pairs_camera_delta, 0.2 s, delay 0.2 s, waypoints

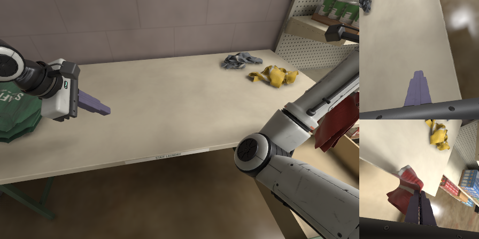R 449 -80 479, 42 25 87, 69 -71 -14, 4. L -223 -26 518, 29 28 92, 17 93 -33, 0. Base. Head -10 44. Camera 1330, 0 -72 -70

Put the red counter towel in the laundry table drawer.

R: position x=+58 y=+21 z=-9 rotation rx=-1.2 ry=+3.9 rz=+5.9 grip=+1 | L: position x=+0 y=+0 z=+0 rotation rx=+0.8 ry=-0.1 rz=+0.2 grip=+1 | head pan=-0.2 tilt=+0.0
